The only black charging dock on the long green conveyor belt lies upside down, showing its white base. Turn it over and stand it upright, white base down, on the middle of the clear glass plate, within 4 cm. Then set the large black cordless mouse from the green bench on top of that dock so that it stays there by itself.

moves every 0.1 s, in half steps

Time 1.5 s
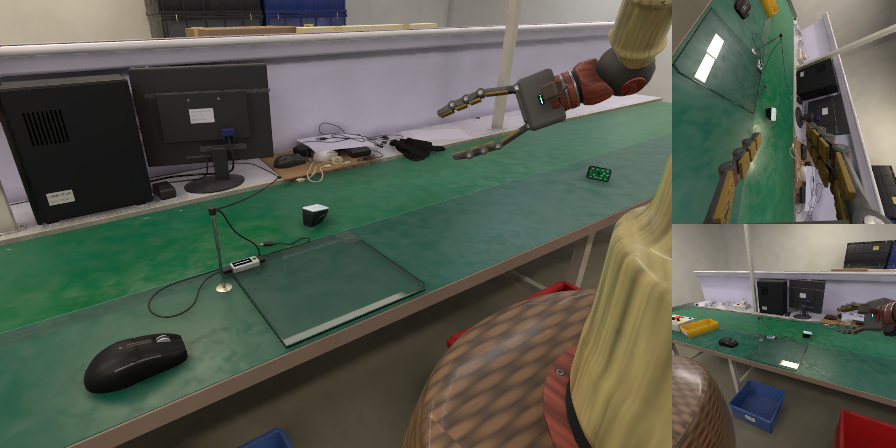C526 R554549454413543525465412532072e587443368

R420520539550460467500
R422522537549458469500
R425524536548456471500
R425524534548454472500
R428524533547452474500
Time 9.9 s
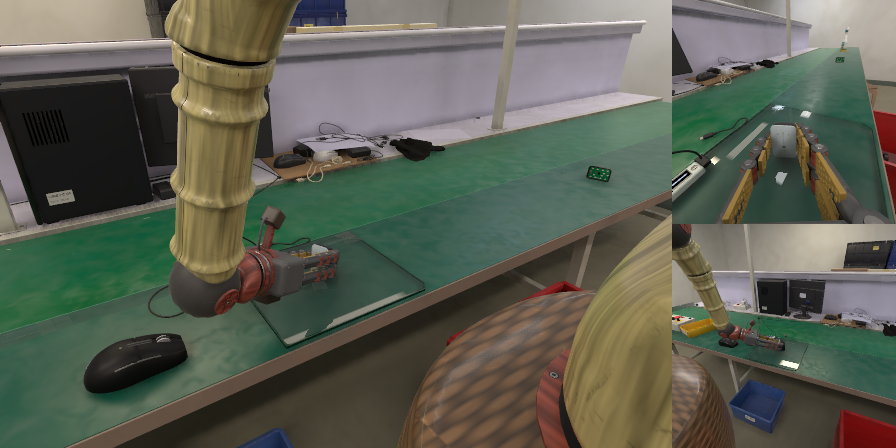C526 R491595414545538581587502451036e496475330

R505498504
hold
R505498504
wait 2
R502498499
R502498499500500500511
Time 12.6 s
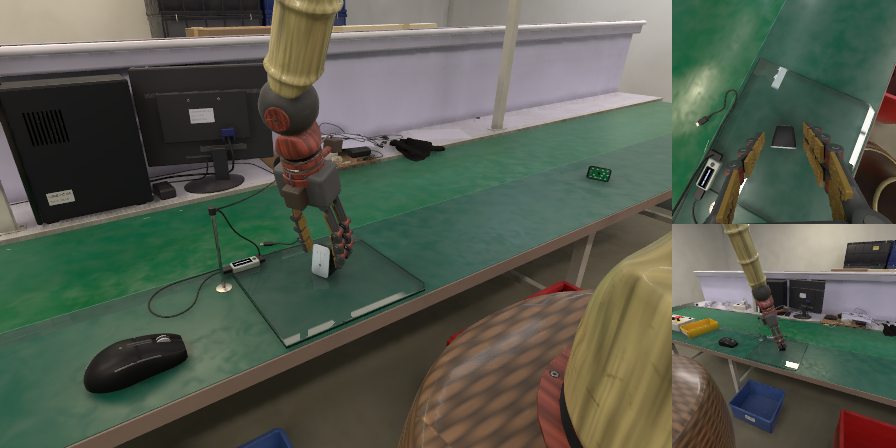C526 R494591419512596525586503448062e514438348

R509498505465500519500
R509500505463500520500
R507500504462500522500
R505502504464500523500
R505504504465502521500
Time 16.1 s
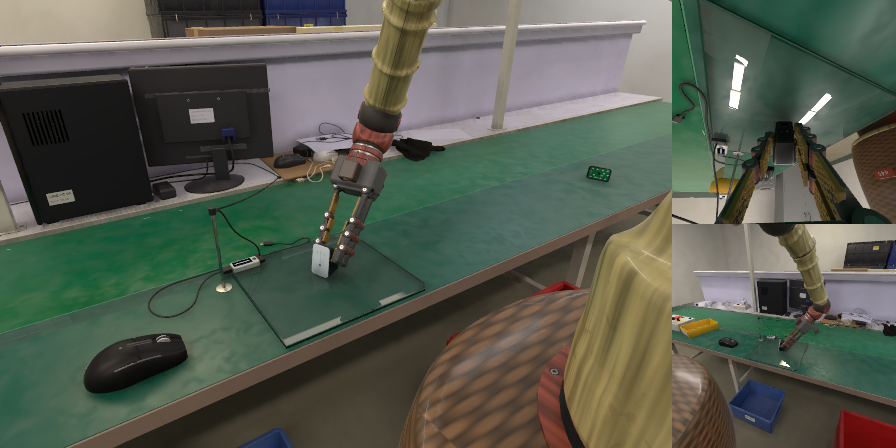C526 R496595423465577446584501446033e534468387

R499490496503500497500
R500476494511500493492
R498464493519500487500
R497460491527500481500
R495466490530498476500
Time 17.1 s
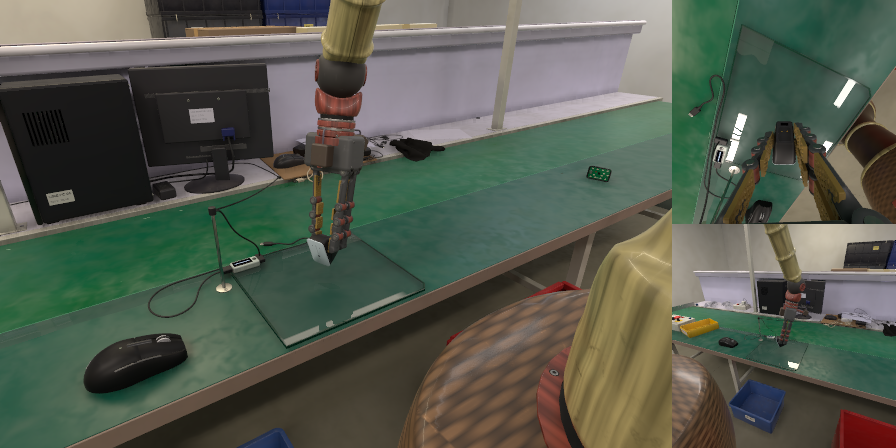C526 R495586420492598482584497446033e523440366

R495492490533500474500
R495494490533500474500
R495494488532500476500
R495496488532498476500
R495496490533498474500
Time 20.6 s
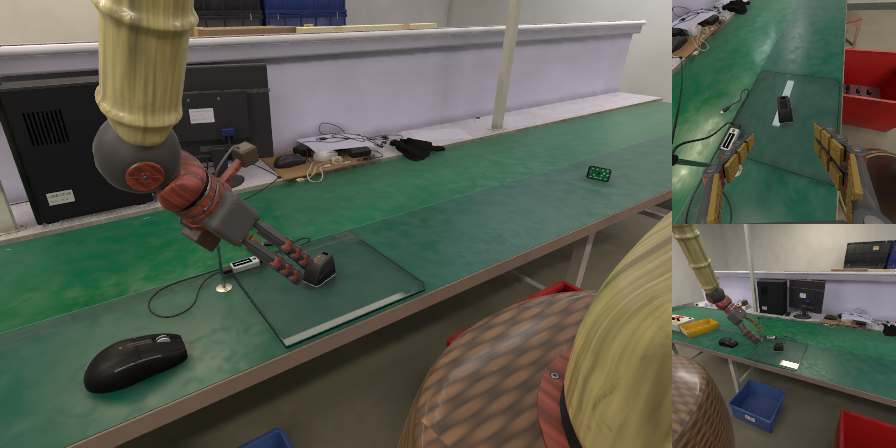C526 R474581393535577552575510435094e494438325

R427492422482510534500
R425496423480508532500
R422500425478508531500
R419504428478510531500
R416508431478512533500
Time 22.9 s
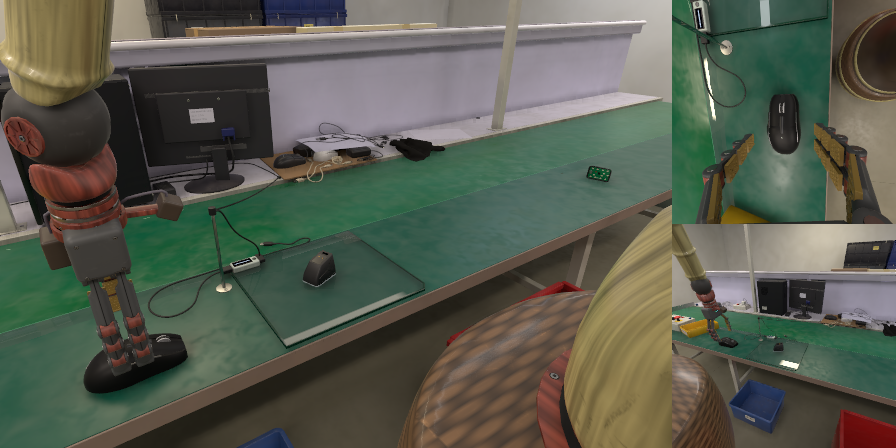C526 R431588359490598516552519417094e490432319

R489548503
R488546505499498502462
R493540504
R499530504
R499514502
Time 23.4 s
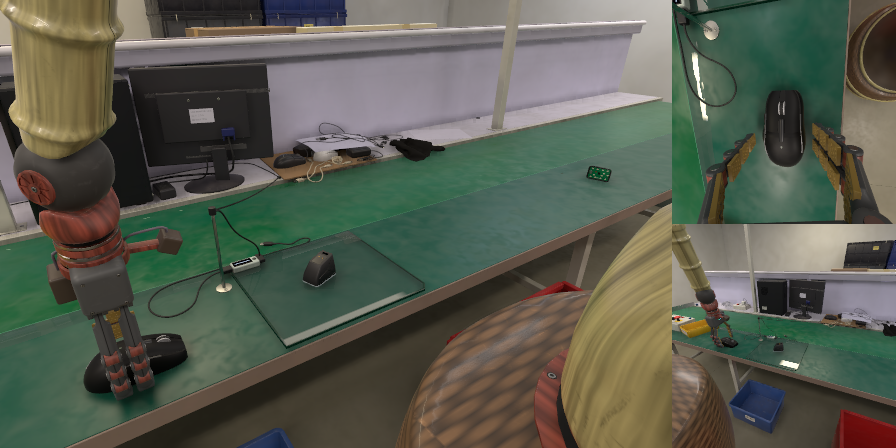C526 R428599360490598516553519417086e484441323

R502502501
hold
hold
hold
hold
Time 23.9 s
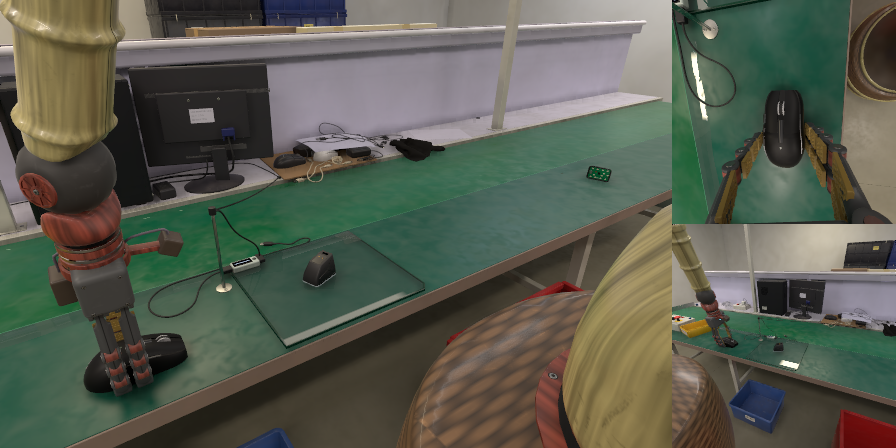C526 R428599360490598516553519417067e483441323

R509474505e511492497
R517450511502498499500e525472495
R533432522502496499500e538460497
R547432531503494497500
R568444539504490495500
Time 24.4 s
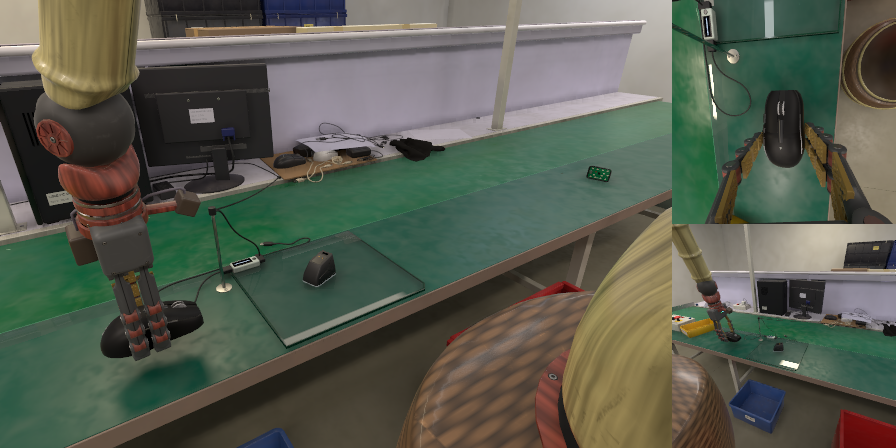C526 R436587365490598517556519419067e492433322

R579452549504488495500
R588464555504488495500
R591472558506488493500
R592482563507486492500
R591486567506486493500
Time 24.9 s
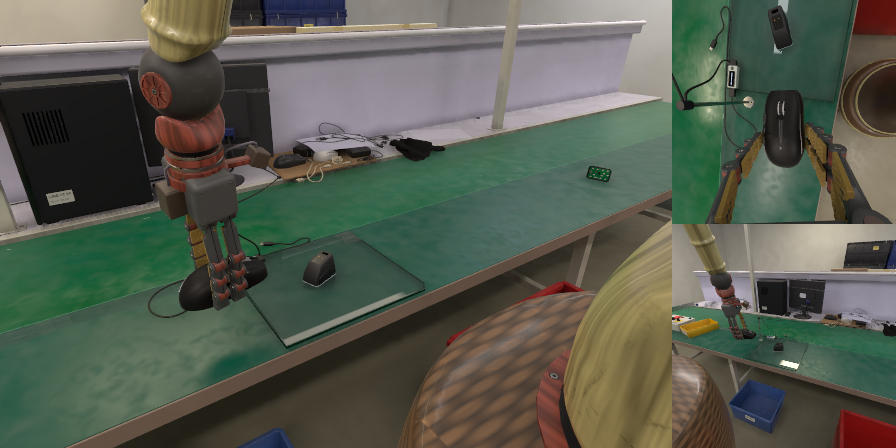C526 R458580380493598520566519428067e505425327

R587490572506486493500
R584492577506488493500
R581496578507488492500
R581502580507486492500
R576504581508486494500
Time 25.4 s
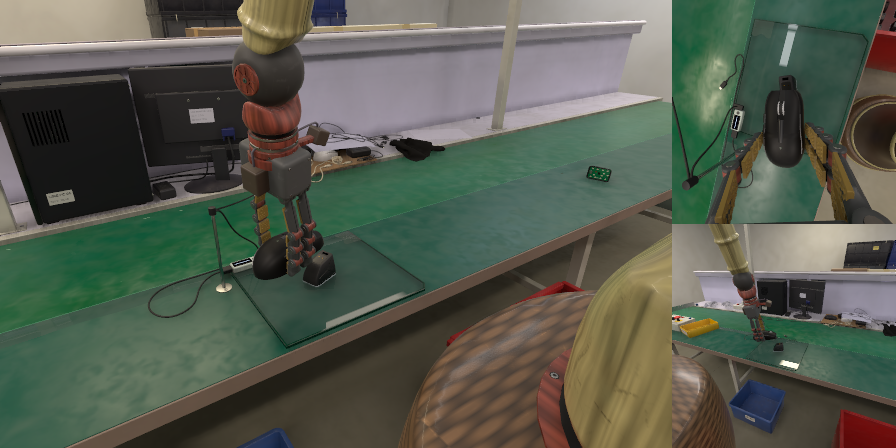C526 R479580400495597523576519437067e515424336

R571502577507488496500
R558502563506490495500
R541500545506492495500
R522500525
hold
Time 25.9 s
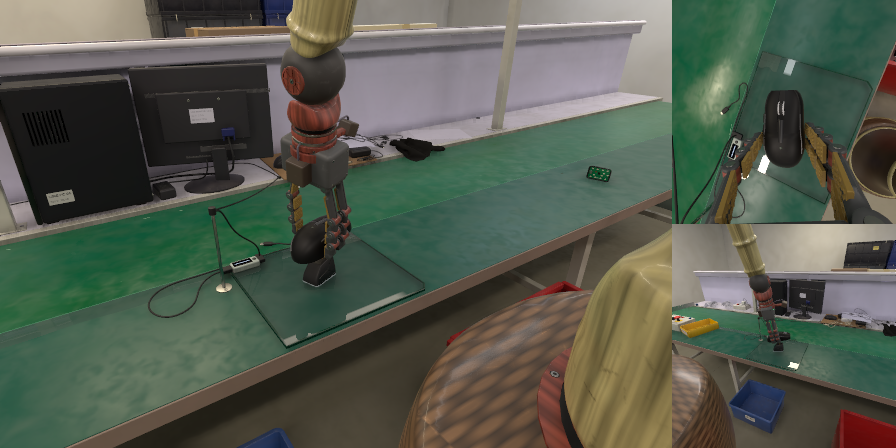C526 R490581412496596527580519443067e520425344

hold
hold
hold
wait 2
R500496500
hold
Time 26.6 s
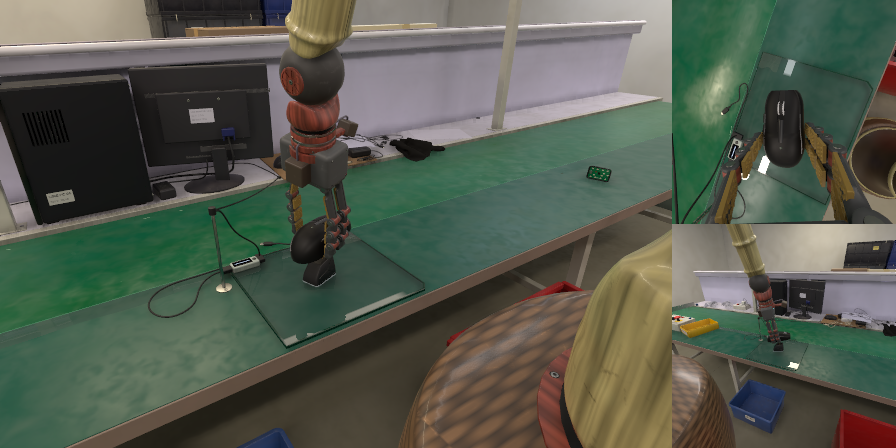C526 R490581412497596527580519443067e520426344

R501496498
hold
hold
R502512499
R502526499
R502532499
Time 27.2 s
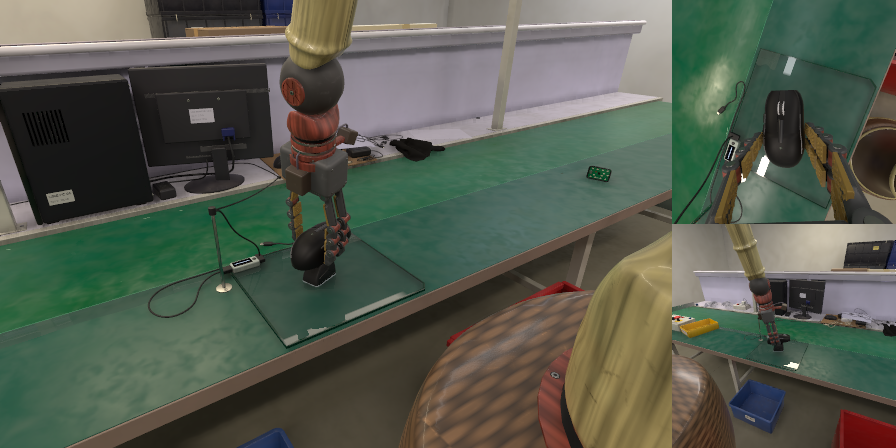C526 R490585412497596527580519443067e519428345

R500524500
R501520498
R501516498
R502508499
hold
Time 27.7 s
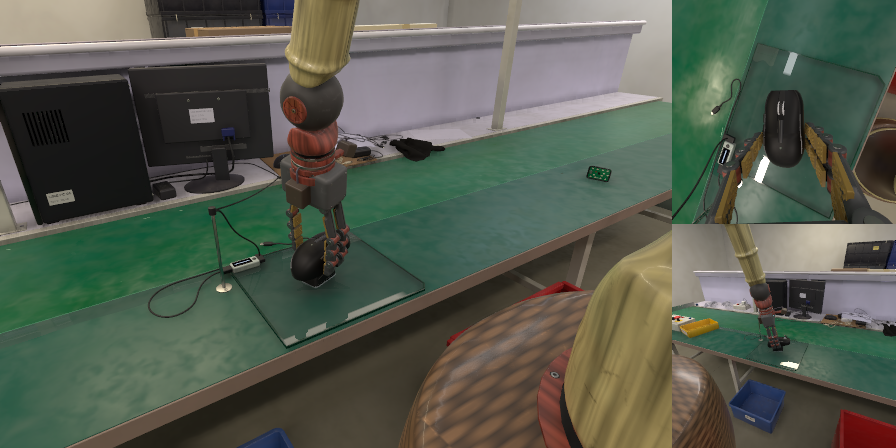C526 R490589412497596527580519443067e518432347

hold
R502500499500500500511
hold
hold
hold
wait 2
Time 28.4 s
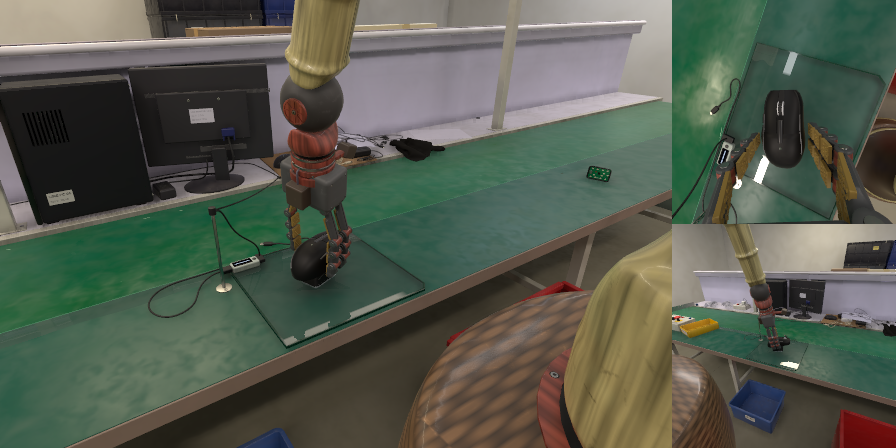C526 R490589412497596527580519443078e518432347

hold
hold
R504484495500500500532
R503462490
R505436485499500502500
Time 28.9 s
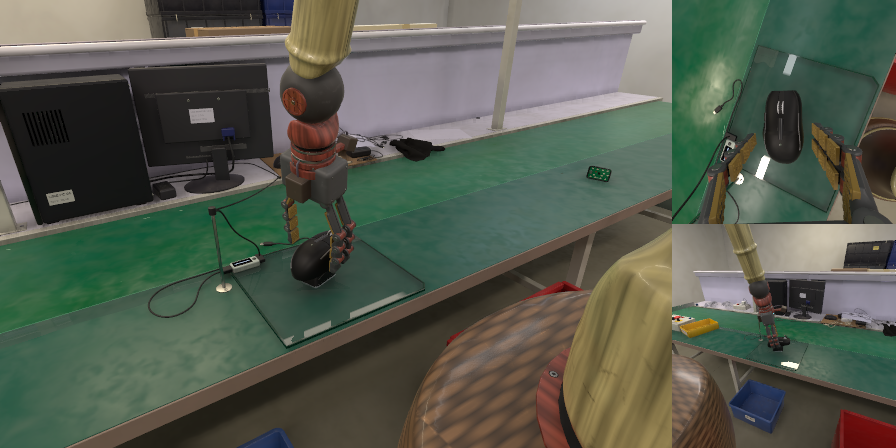C526 R490585411497596527580519443092e519430345

R506418479501500504500
R509408476501498504500
R512402472502498507500
R514410475502498509500
R513430479502498507500
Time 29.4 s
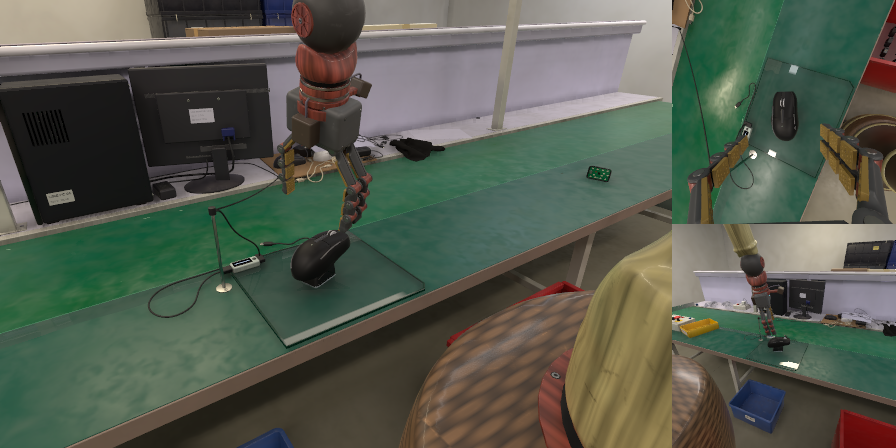C526 R493562405490595529580525445110e527412332

R508456486501498504500
R504480493
hold
hold
hold
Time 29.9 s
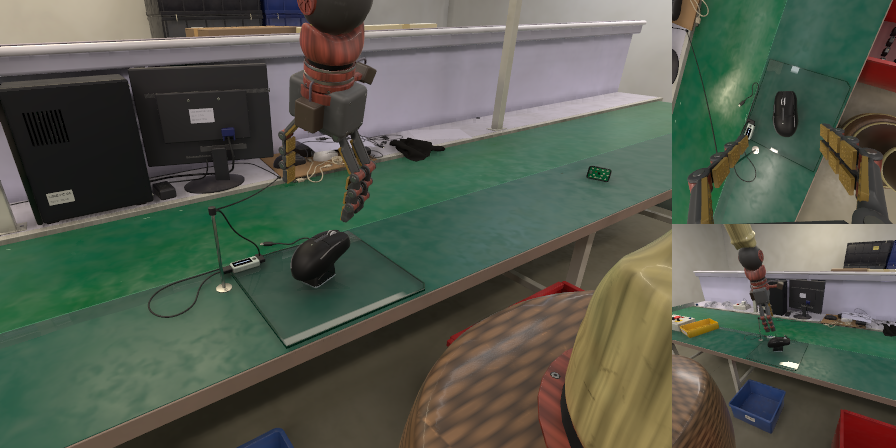C526 R493559404489595529580526445110e530409328

hold
hold
R503496497
hold
R502496499
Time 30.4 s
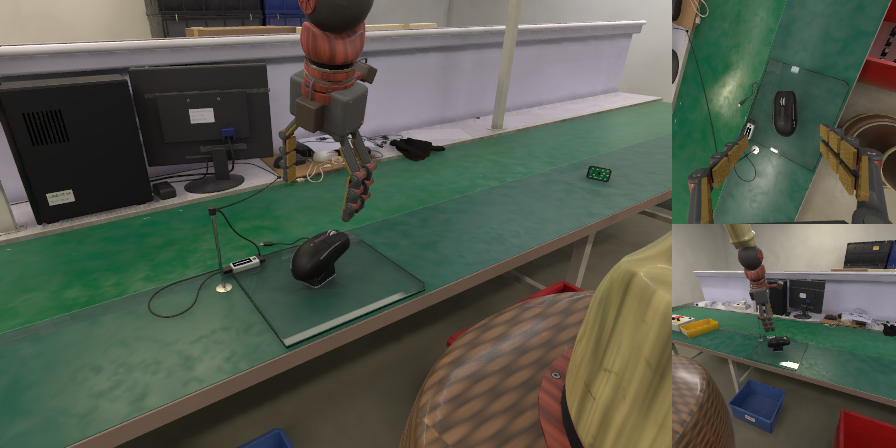C526 R493558403489595529580526445110e530409328

hold
hold
hold
hold
hold
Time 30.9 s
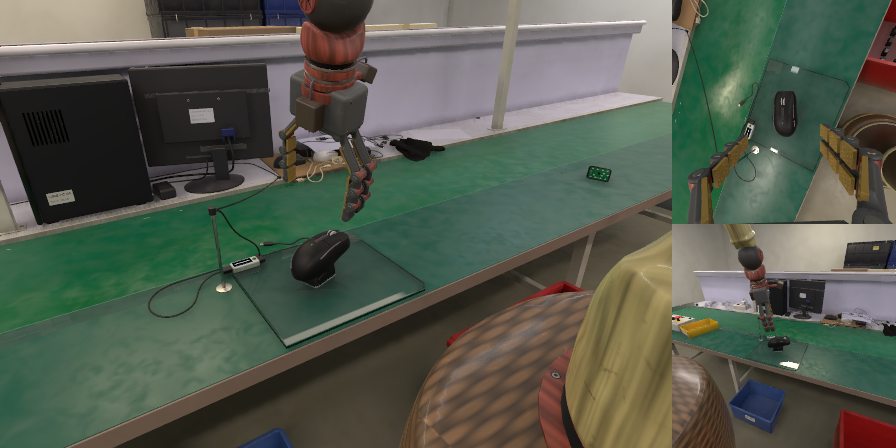C526 R493558404489595529580526445110e530408328

hold
hold
hold
hold
hold
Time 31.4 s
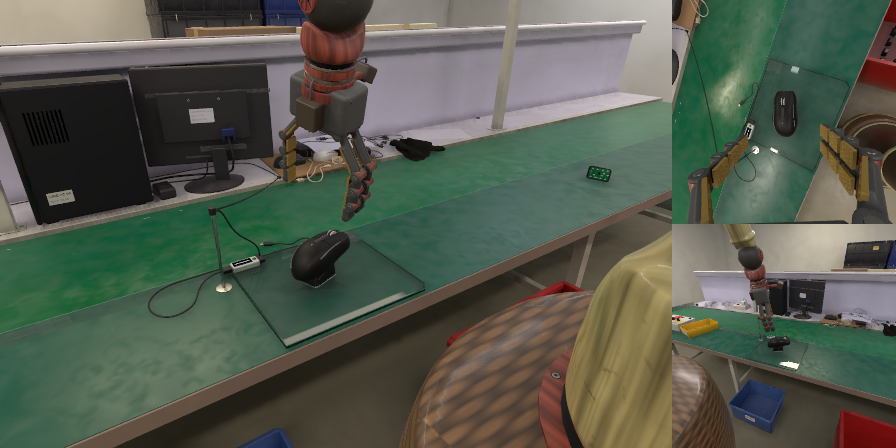C526 R493558404489595529580526445110e530408328

done
